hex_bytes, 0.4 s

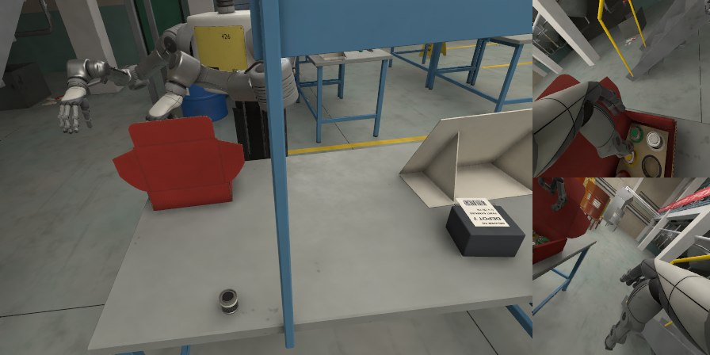R -714 408 1072, 1 97 -26, 3 -26 -97, 104, tips 9 -10 133, 25 110 136, 6 112 135, -12 113 132. L -353 406 901, -3 100 4, 65 -1 76, 60, tips 12 -13 134, 26 -89 135, 7 -89 136, -11 -44 70. Base. Camera 1409, -4 54 84, 100 8 0

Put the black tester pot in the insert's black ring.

80080080080080080000680080080080080080080080080080080080072270C39680F7EF7FF6CF80080080080080080080080080080080C811800800800
